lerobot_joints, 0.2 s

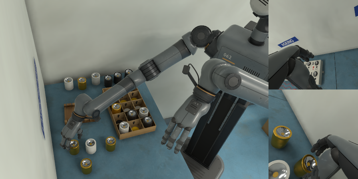R joints 38 34 -11 41 47 -44 -15, 695 -470 81, 0 0 -100, 100 2 0, 62, tips 17 7 124, 27 86 125, 6 86 125, -13 40 66. L joints 101 42 -64 74 -107 87 -127, 619 -20 535, 0 0 -100, -100 0 0, 96, tips 17 13 122, 29 -106 123, 6 -107 125, -18 -107 121. Torso joints 785. Base. Camera 1102 118 1186, -58 -39 -71, -63 77 9
{"right_j1.pos": 38.0, "right_j2.pos": 34.3, "right_j3.pos": -11.1, "right_j4.pos": 40.8, "right_j5.pos": 47.0, "right_j6.pos": -44.3, "right_j7.pos": -15.0, "right_grip.pos": 65, "right_thumb_x.pos": 16.7, "right_thumb_y.pos": 7.2, "right_thumb_z.pos": 123.7, "right_index_x.pos": 27.1, "right_index_y.pos": 85.7, "right_index_z.pos": 124.8, "right_middle_x.pos": 5.6, "right_middle_y.pos": 86.1, "right_middle_z.pos": 125.0, "right_ring_x.pos": -13.1, "right_ring_y.pos": 39.7, "right_ring_z.pos": 66.1, "left_j1.pos": 101.3, "left_j2.pos": 42.0, "left_j3.pos": -63.5, "left_j4.pos": 74.3, "left_j5.pos": -107.4, "left_j6.pos": 86.9, "left_j7.pos": -126.9, "left_grip.pos": 100, "left_thumb_x.pos": 16.9, "left_thumb_y.pos": 12.6, "left_thumb_z.pos": 122.0, "left_index_x.pos": 29.1, "left_index_y.pos": -106.0, "left_index_z.pos": 123.5, "left_middle_x.pos": 5.6, "left_middle_y.pos": -106.9, "left_middle_z.pos": 124.6, "left_ring_x.pos": -18.0, "left_ring_y.pos": -107.0, "left_ring_z.pos": 121.0, "t1.pos": 785.4, "forward.pos": 0.0, "left.pos": 0.0, "turn_left.pos": 0.0}

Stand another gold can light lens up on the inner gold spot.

{"right_j1.pos": 39.9, "right_j2.pos": 33.2, "right_j3.pos": -11.7, "right_j4.pos": 35.6, "right_j5.pos": 48.6, "right_j6.pos": -41.6, "right_j7.pos": -17.9, "right_grip.pos": 65, "right_thumb_x.pos": 16.8, "right_thumb_y.pos": 7.4, "right_thumb_z.pos": 123.7, "right_index_x.pos": 27.5, "right_index_y.pos": 85.5, "right_index_z.pos": 124.8, "right_middle_x.pos": 5.6, "right_middle_y.pos": 86.1, "right_middle_z.pos": 125.0, "right_ring_x.pos": -13.2, "right_ring_y.pos": 39.8, "right_ring_z.pos": 66.0, "left_j1.pos": 101.3, "left_j2.pos": 42.0, "left_j3.pos": -63.5, "left_j4.pos": 74.4, "left_j5.pos": -107.4, "left_j6.pos": 86.9, "left_j7.pos": -126.9, "left_grip.pos": 100, "left_thumb_x.pos": 16.8, "left_thumb_y.pos": 12.6, "left_thumb_z.pos": 122.0, "left_index_x.pos": 29.1, "left_index_y.pos": -106.0, "left_index_z.pos": 123.5, "left_middle_x.pos": 5.6, "left_middle_y.pos": -106.9, "left_middle_z.pos": 124.6, "left_ring_x.pos": -18.0, "left_ring_y.pos": -107.0, "left_ring_z.pos": 121.0, "t1.pos": 785.5, "forward.pos": 0.0, "left.pos": 0.0, "turn_left.pos": 0.0}
